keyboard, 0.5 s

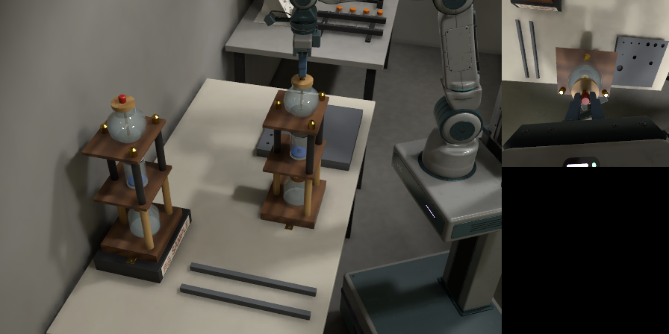R 123 865 1439, 2 100 1, 11 -1 99, 16. Base. Camera 1325, -1 64 77, 100 2 0

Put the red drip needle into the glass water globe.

> f11 x7
